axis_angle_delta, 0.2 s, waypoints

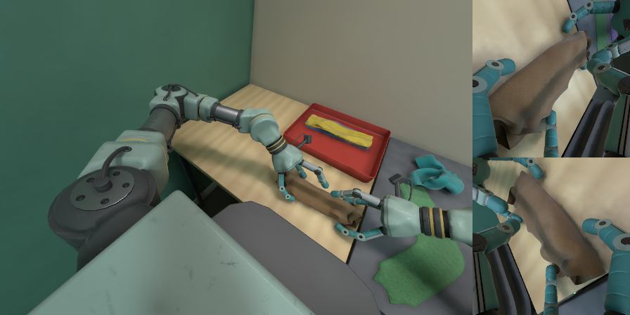R 417 -72 36, -5 76 -64, 4 -64 -77, 92, tips 0 -54 147, 47 27 147, -47 27 147. L 417 40 38, 5 -76 -64, 4 -64 76, 104, tips 0 60 147, 52 -30 147, -52 -30 147. Base. Camera 84 49 480, 49 41 -77, 64 -77 0

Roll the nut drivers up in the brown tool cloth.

right position: 0.0 0.1 -0.4; rotation: 0.02 -0.76 0.65 0.4; gripper: 9.2; thumb: 0.0 0.0 0.0; index: 0.0 0.0 0.0; middle: -0.1 0.0 0.0
left position: 0.0 0.0 -0.3; rotation: -0.10 -0.79 -0.60 0.8; gripper: 10.4; thumb: 0.0 0.1 0.0; index: -0.1 0.0 0.0; middle: 0.1 0.0 0.0
base: 0.0 0.0 0.0
